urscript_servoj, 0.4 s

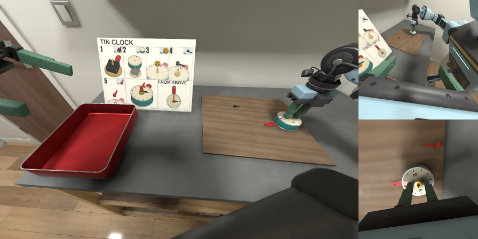R joints 21 90 21 102 -89 100 30, 408 -551 920, 1 -1 -100, -30 -95 0, 29. L joints 100 40 -28 103 -54 87 -32, 452 135 1142, -17 -90 -41, -98 19 -2, 110. Torso joints 339. Base. Camera 214 -24 1241, 67 -21 -71, -30 -95 0
servoj([0.3698, 1.5636, 0.3612, 1.7865, -1.5472, 1.7410, 0.5166]) # right
rq_move(187) # right
servoj([1.7442, 0.6974, -0.4801, 1.7976, -0.9482, 1.5145, -0.5577]) # left
rq_move(0) # left
set_torso([0.339])
set_base([0.000, 0.000, 0.0000])

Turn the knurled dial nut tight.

servoj([0.3854, 1.5627, 0.3493, 1.7873, -1.5481, 1.7434, -0.4050]) # right
set_base([0.000, 0.000, 0.0001])
